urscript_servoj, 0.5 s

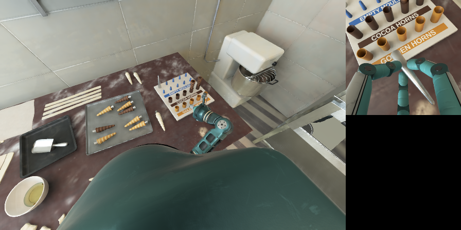R joints 75 11 113 72 -97 90, 359 -341 874, 61 -25 -75, -72 -57 -40, 14, tips 0 -12 150, 14 8 151, -14 8 151. Torso joints 594. Base. Camera 89 -32 1472, 44 -24 -86, -48 -88 0
servoj([1.3106, 0.1926, 1.9804, 1.2626, -1.6928, 1.5772])
rq_move(231)
set_thumb([0.000, -0.012, 0.150])
set_index([0.014, 0.008, 0.151])
set_middle([-0.014, 0.008, 0.151])
set_torso([0.594])
set_base([0.000, 0.000, 0.0000])

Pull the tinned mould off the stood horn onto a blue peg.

servoj([1.0363, 0.4832, 1.7735, 0.9500, -1.7433, 1.4882])
rq_move(255)
set_index([0.008, 0.005, 0.148])
set_middle([-0.008, 0.005, 0.148])
